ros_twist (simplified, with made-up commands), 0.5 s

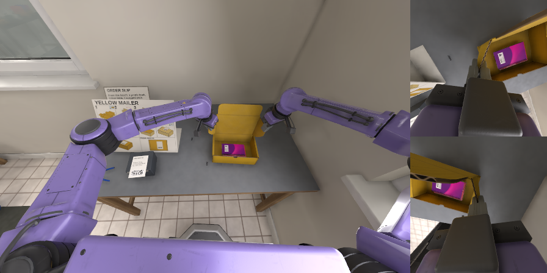R 585 -274 192, 20 9 -98, 45 -89 1, 2. L 598 -4 175, 33 -19 -93, -52 -85 -1, 8. Base. Camera 125 3 695, 62 2 -78, 4 -100 0

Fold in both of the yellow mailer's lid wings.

right_twist: {linear: {x: -0.011, y: 0.023, z: -0.003}, angular: {x: 0.01, y: -0.05, z: -0.42}}
right_gripper: {position: 0.000}
left_twist: {linear: {x: -0.017, y: -0.023, z: -0.018}, angular: {x: -0.10, y: -0.29, z: 0.43}}
left_gripper: {position: 0.005}
cmd_vel: {linear: {x: 0.000, y: 0.000}, angular: {z: 0.000}}
